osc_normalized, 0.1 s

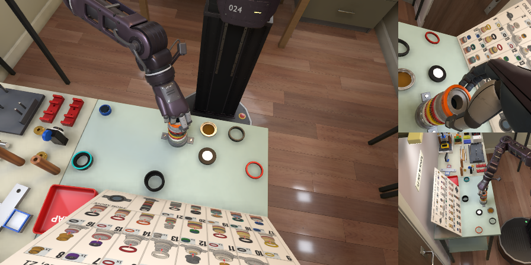R 430 -131 132, 0 0 -100, 74 67 0, 48, tips 12 4 105, 20 64 105, 5 65 105, -8 35 49, -18 34 44. Base. Camera 712 -69 621, -46 0 -89, -16 98 8

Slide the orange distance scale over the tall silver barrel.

[0.001, -0.001, -0.032, 0.000, 0.000, 0.000, 0.17, 0.000, 0.000, 0.000, 0.000, 0.000, 0.000, 0.000, 0.000, 0.000, 0.000, 0.000, 0.000, 0.000, 0.000, 0.000, 0.000, 0.000, 0.000]
